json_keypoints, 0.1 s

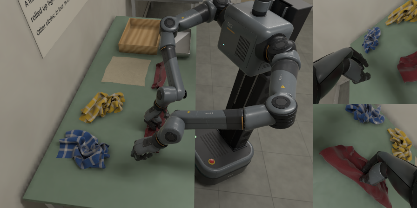R 566 71 26, -27 15 -95, 84 -45 -31, 2, tips 17 33 125, 24 52 125, 6 51 125, -13 48 121. L 698 248 119, 1 0 -100, -92 40 -1, 19, tips 16 -29 124, 25 -65 124, 6 -64 124, -13 -40 66. Base. Camera 857 720 963, -28 -62 -73, -92 40 1
{"right": {"points": [597.5, 52.5, 139.8, 556.5, 75.5, 28.8, 574.7, 65.6, 22.2], "thumb": [16.7, 32.9, 124.8], "index": [23.9, 51.6, 124.9], "middle": [5.6, 50.7, 125.2], "ring": [-12.7, 48.0, 120.6]}, "left": {"points": [697.1, 248.8, 238.8, 680.2, 255.9, 118.6, 715.6, 240.6, 118.9], "thumb": [16.5, -29.4, 124.1], "index": [25.1, -64.7, 124.3], "middle": [5.6, -64.3, 124.0], "ring": [-13.1, -39.8, 66.3]}, "base": [0.0, 0.0, 0.000]}

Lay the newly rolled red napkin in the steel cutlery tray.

{"right": {"points": [597.9, 52.8, 134.6, 557.4, 75.2, 23.4, 574.1, 66.1, 17.3], "thumb": [17.7, 46.9, 120.8], "index": [23.9, 46.6, 122.9], "middle": [5.6, 46.1, 122.8], "ring": [-12.2, 47.7, 120.5]}, "left": {"points": [698.1, 248.8, 238.2, 681.2, 255.9, 118.0, 716.4, 240.6, 118.3], "thumb": [16.6, -29.4, 124.1], "index": [25.1, -65.1, 124.3], "middle": [5.6, -64.2, 124.1], "ring": [-13.3, -39.7, 66.1]}}
